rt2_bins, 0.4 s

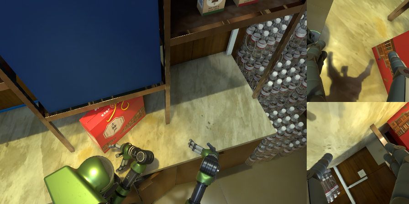R 620 218 135, 11 83 -54, -79 41 46, 104, tips 0 -61 145, 12 60 146, -12 60 146. L 174 417 101, -64 29 -71, 14 95 27, 126, tips 0 72 146, 12 -71 147, -12 -71 147. Camera 171 -152 1571, 22 45 -86, 85 -52 -5

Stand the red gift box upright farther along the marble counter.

0 128 128 128 128 128 128 42 128 128 128 128 128 128 128 128 128 121 140 129 125 135 126 1 128 128 128 128 128 128 128 128 128
